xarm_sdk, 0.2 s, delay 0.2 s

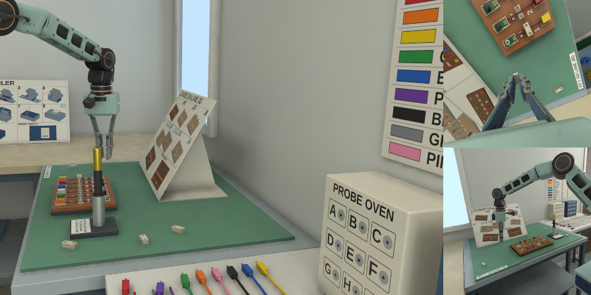R 484 350 90, 3 8 -100, -97 25 -1, 11. Base. Camera 396 -974 374, 33 92 -20, 94 -33 3
arm.set_servo_cartesian([483.7, 350.5, 90.0, -179.4, 4.7, -104.7])
arm.set_gripper_position(70)
base.move(0.0, 0.0, 0.0)

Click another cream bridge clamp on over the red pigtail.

arm.set_servo_cartesian([426.1, 258.6, 92.0, -179.9, 4.3, -93.5])
arm.set_gripper_position(0)
